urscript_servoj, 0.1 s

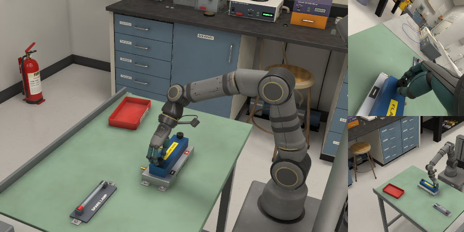R joints 4 12 1 105 41 61 -97, 457 81 86, 0 -1 -100, 28 96 -1, 17, tips 12 25 105, 18 55 106, 3 52 105. Torso joints 466. Base. Camera 43 1015 842, 32 -80 -50, -92 -40 5
servoj([0.0781, 0.2141, 0.0227, 1.8283, 0.7148, 1.0614, -1.6918])
rq_move(202)
set_thumb([0.012, 0.025, 0.105])
set_index([0.018, 0.055, 0.106])
set_middle([0.003, 0.052, 0.105])
set_torso([0.466])
set_base([0.000, 0.000, 0.0000])

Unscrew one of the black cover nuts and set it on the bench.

servoj([0.0912, 0.4745, 0.0935, 1.4669, 0.5395, 1.5064, -2.1170])
rq_move(249)
set_thumb([0.015, 0.042, 0.099])
set_index([0.017, 0.043, 0.102])
set_middle([0.004, 0.049, 0.104])
set_base([0.000, 0.000, -0.0001])
